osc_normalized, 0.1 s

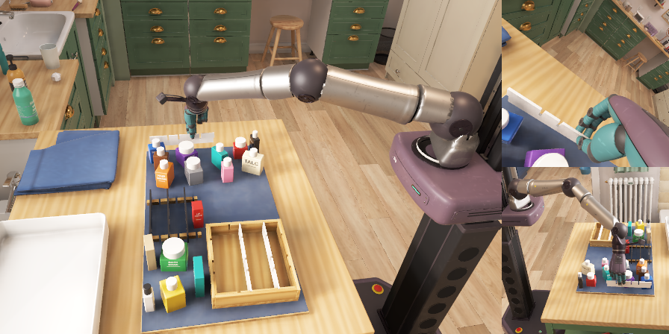R 657 -413 80, 0 9 -100, 0 -100 -9, 0, tips 15 39 124, 24 54 125, 6 54 124, -10 42 56, -22 42 51. Base. Camera 707 745 872, -17 -76 -63, -98 17 6

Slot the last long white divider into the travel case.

[-0.009, 0.045, 0.106, -0.001, 0.004, 0.037, 1.00, 0.000, 0.000, 0.000, 0.000, 0.000, 0.000, 0.000, 0.000, 0.000, 0.000, 0.000, 0.000, 0.000, 0.000, 0.000, 0.000, 0.000, 0.000]
